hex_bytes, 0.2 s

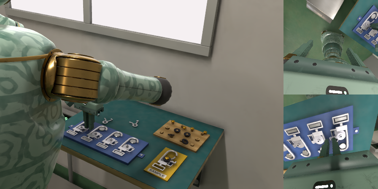R -175 593 948, 0 100 0, -86 0 51, 12. L -416 430 900, 0 100 0, 98 0 -20, 110. Camera 629, 2 42 91, 100 -6 0

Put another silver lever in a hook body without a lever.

7B4821768800800800E4E800800800800800800000
